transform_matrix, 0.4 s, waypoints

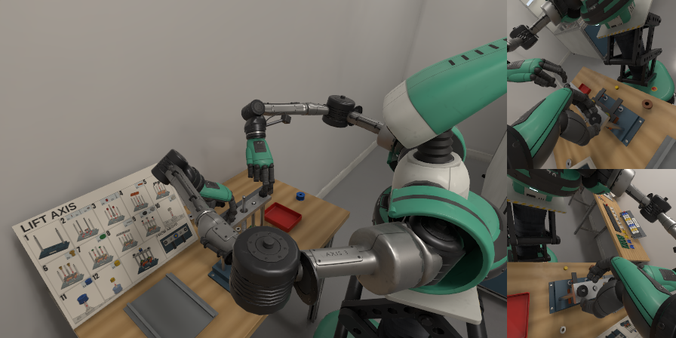R 461 10 1010, 1 -1 -100, -64 77 -1, 40, tips 15 19 124, 23 74 125, 7 74 125, -10 40 65, -21 39 59. L 502 194 981, 2 -2 -100, 56 83 -1, 18, tips 15 -31 123, 25 -65 125, 5 -64 124, -10 -43 56, -22 -42 51. Base. Camera 160 678 1498, 39 -77 -51, -89 -46 1
right matrix: -0.770 -0.638 0.008 0.461 -0.638 0.770 -0.006 0.010 -0.002 -0.010 -1.000 1.010; gripper: 0.040; thumb: 0.015 0.019 0.124; index: 0.023 0.074 0.125; middle: 0.007 0.074 0.125; ring: -0.010 0.040 0.065; little: -0.021 0.039 0.059
left matrix: -0.826 0.563 0.017 0.502 0.563 0.826 -0.024 0.194 -0.028 -0.011 -1.000 0.981; gripper: 0.018; thumb: 0.015 -0.031 0.123; index: 0.025 -0.065 0.125; middle: 0.005 -0.064 0.124; ring: -0.010 -0.043 0.056; little: -0.022 -0.042 0.051
base: 0.000 0.000 0.000

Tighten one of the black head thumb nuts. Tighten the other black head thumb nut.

right matrix: -0.778 -0.628 0.008 0.462 -0.628 0.778 -0.004 0.006 -0.003 -0.008 -1.000 1.011; thumb: 0.015 0.018 0.124; index: 0.024 0.075 0.125; middle: 0.006 0.075 0.125
left matrix: -0.819 0.574 0.014 0.501 0.574 0.819 -0.016 0.193 -0.021 -0.005 -1.000 0.982; gripper: 0.004; thumb: 0.012 -0.058 0.111; index: 0.021 -0.051 0.120; middle: 0.006 -0.052 0.119; little: -0.021 -0.041 0.051
